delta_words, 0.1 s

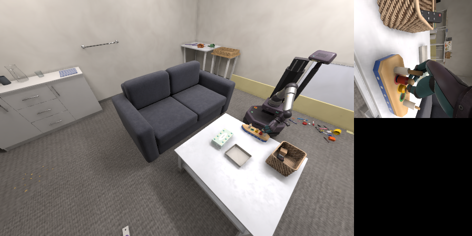R 852 930 809, -51 79 35, -48 7 -87, 14, tips 15 33 124, 23 62 125, 6 60 125, -10 43 56, -22 42 51. Base. Camera 1475, -2 67 74, 100 3 0

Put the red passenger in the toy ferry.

R down 5 near 1 close 13t500513496i499494498m501492497r500500500l501500500 B500500500
